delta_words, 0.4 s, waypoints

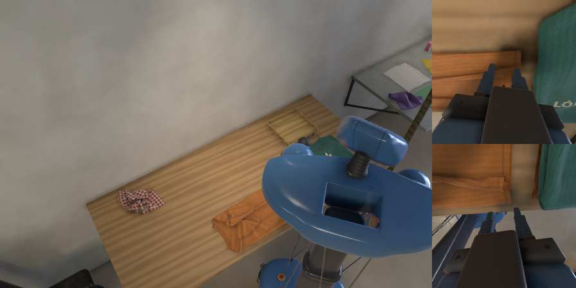R 577 1840 1160, -1 100 4, 78 -2 63, 40. L 446 1850 1356, -3 100 2, 95 3 32, 37. Base. Camera 2741, -2 77 64, 100 3 0

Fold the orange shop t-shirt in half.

R left 24 down 28 away 3 tipnear 2 cw 7 tipright 1 L right 8 down 18 away 9 tipnear 1 ccw 13 tipright 2 open 3 B500500500
